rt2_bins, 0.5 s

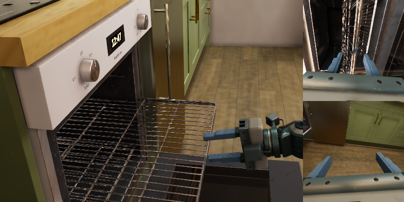R 600 -545 664, 69 66 -28, 72 -63 29, 110. L 410 528 549, 59 78 -21, -13 -17 -98, 50. Camera -178 894 1022, 84 -32 -45, -38 -92 -6

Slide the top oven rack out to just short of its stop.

0 128 128 128 128 128 128 0 100 91 138 128 128 128 139
